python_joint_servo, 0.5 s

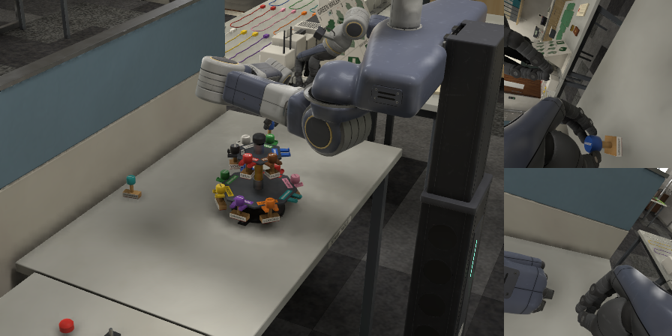R joints 104 82 -85 120 73 -61 43, 403 -371 226, 9 24 -97, 94 -34 0, 0, tips 15 42 124, 24 50 125, 6 51 125, -10 41 61, -21 41 55. L joints -17 90 -108 67 72 -33 -2, 453 -272 146, 42 -4 -91, 6 100 -1, 17, tips 15 -31 124, 24 -64 125, 6 -63 125, -10 -43 56, -22 -42 51. Torso joints 599. Base. Camera -366 1414 1005, 41 -78 -47, -89 -46 1
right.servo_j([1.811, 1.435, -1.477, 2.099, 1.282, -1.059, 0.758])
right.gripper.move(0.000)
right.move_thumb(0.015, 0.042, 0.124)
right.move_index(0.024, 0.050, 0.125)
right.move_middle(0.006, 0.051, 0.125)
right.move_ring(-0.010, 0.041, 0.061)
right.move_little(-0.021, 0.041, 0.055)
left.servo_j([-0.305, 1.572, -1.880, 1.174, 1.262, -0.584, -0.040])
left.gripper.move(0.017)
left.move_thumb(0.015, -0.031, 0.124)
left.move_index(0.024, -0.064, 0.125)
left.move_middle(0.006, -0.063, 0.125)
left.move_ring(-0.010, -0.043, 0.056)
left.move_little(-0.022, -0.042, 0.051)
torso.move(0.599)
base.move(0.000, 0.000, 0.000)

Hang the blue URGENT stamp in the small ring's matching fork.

right.servo_j([1.810, 1.432, -1.481, 2.099, 1.276, -1.057, 0.759])
right.move_thumb(0.015, 0.045, 0.123)
right.move_index(0.023, 0.048, 0.125)
right.move_middle(0.006, 0.050, 0.124)
right.move_ring(-0.010, 0.041, 0.060)
right.move_little(-0.021, 0.040, 0.054)
left.servo_j([-0.159, 1.674, -1.859, 1.695, 1.040, -0.656, 0.249])
left.gripper.move(0.002)
left.move_thumb(0.015, -0.043, 0.121)
left.move_index(0.023, -0.057, 0.123)
left.move_middle(0.006, -0.058, 0.123)
left.move_ring(-0.010, -0.044, 0.055)
left.move_little(-0.021, -0.042, 0.051)
torso.move(0.600)
